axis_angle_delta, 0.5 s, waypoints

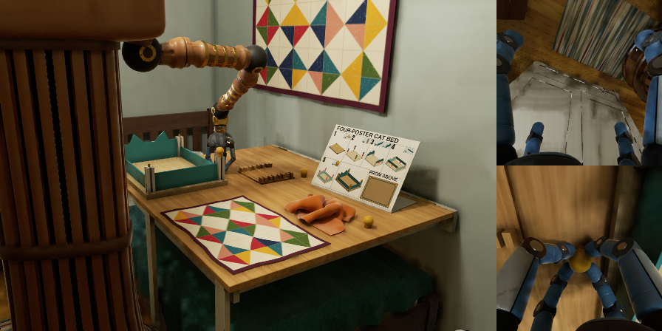R 583 -573 34, 0 0 -100, 42 91 0, 29, tips 0 -22 178, 24 0 178, 0 26 178, -24 0 178. L 664 328 39, 0 0 -100, 0 -100 0, 195, tips 0 110 179, 110 0 179, 0 -110 179, -110 0 179. Base. Camera -1393 -290 645, 94 -20 -29, -20 -98 2

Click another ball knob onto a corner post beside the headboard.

right position: 0.9 0.4 9.3; gripper: 1.4; thumb: 0.0 2.4 -1.5; index: -3.3 0.0 -2.1; middle: 0.0 -3.5 -2.2; ring: 3.4 0.0 -2.3
left position: 0.0 0.0 0.0; rotation: 0.35 -0.93 0.06 0.1
base: 0.0 0.0 0.0
